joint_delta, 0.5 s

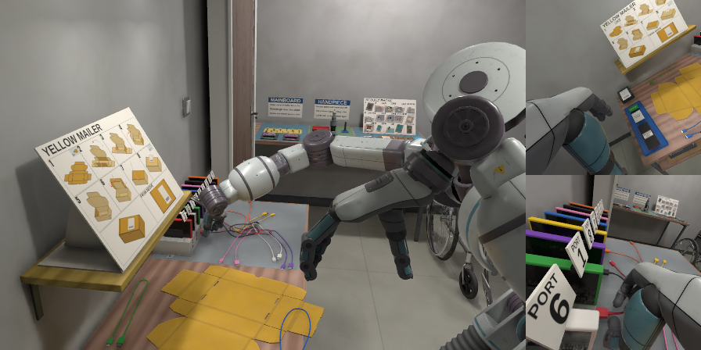R joints 112 40 -107 69 -121 89 -28, 884 -454 23, 30 -7 -95, -33 -94 -3, 8, tips 24 38 133, 26 78 135, 8 55 93. L joints 25 83 51 130 92 -101 35, 458 449 479, 0 0 -100, -100 0 0, 119, tips 21 14 152, 30 -130 154, 6 -130 154. Torso joints 420. Base. Camera 566 998 825, 7 -94 -35, -100 -8 2

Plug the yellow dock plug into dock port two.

R520487537454578634600498t500501500i500500500m500500500 L500500500500500500501500 B500500500
